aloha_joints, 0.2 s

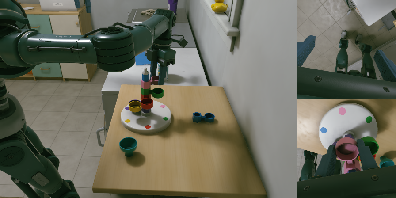R joints 99 58 -100 90 -82 94 34, 470 -339 153, -12 -1 -99, -4 -100 1, 39. L joints 123 41 -102 96 -65 97 -125, 446 185 312, 0 0 -100, 0 -100 0, 110. Torso joints 476. Base. Camera -20 -937 573, 50 67 -55, 80 -60 0
[2.142, 0.711, -1.774, 1.681, -1.126, 1.700, -2.186, 1.00, 1.731, 1.006, -1.738, 1.575, -1.424, 1.647, 0.597, 0.35, 0.476, 0.000, 0.000, 0.000]

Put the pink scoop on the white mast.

[2.142, 0.712, -1.774, 1.681, -1.126, 1.700, -2.187, 1.00, 1.732, 1.007, -1.739, 1.579, -1.428, 1.644, 0.602, 0.26, 0.476, 0.000, 0.000, 0.000]
